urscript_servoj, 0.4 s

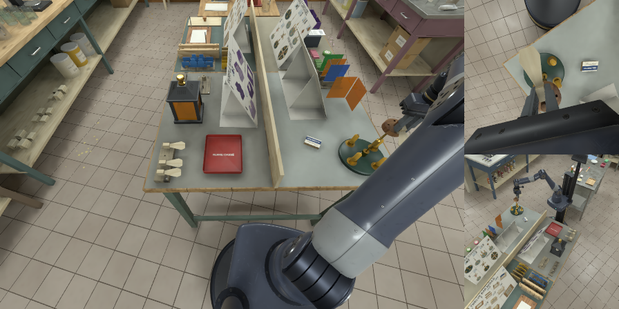R joints 32 47 52 0 82 150, 542 -305 1100, -1 1 -100, 3 100 1, 15. Torso joints 578. Base. Camera 9 167 1590, 53 11 -84, 21 -98 0
servoj([0.5647, 0.8150, 0.9101, 0.0015, 1.4270, 2.6100])
rq_move(220)
set_torso([0.578])
set_base([0.000, 0.000, 0.0000])

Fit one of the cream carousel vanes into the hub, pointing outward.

servoj([0.5643, 0.8164, 0.9191, 0.0015, 1.4163, 2.6103])
rq_move(255)
set_base([0.000, 0.000, -0.0001])
